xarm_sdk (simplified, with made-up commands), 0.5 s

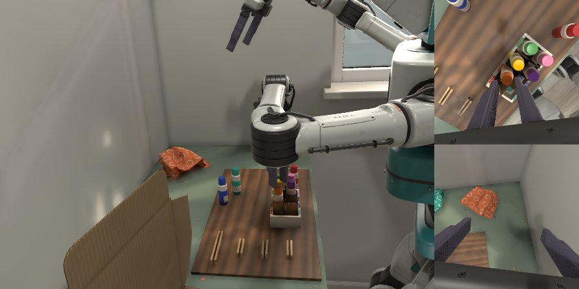R 642 -210 441, 50 0 -87, 0 -100 0, 128. L 400 125 126, -1 0 -100, -47 -88 0, 29. Base. Camera 95 1050 631, 43 -82 -37, -90 -44 -7
right.set_servo_cartesian([641.6, -210.2, 440.8, -179.9, -29.7, 0.0])
right.set_gripper_position(850)
left.set_servo_cartesian([399.8, 125.1, 126.1, 179.9, 0.5, -28.1])
left.set_gripper_position(195)
base.move(0.0, 0.0, 0.0)

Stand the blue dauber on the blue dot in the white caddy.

right.set_servo_cartesian([641.5, -210.3, 440.7, -179.9, -29.7, 0.0])
left.set_servo_cartesian([495.5, 117.5, 161.9, 179.9, 0.6, -28.1])
left.set_gripper_position(295)
base.move(-0.3, 0.0, 0.0)
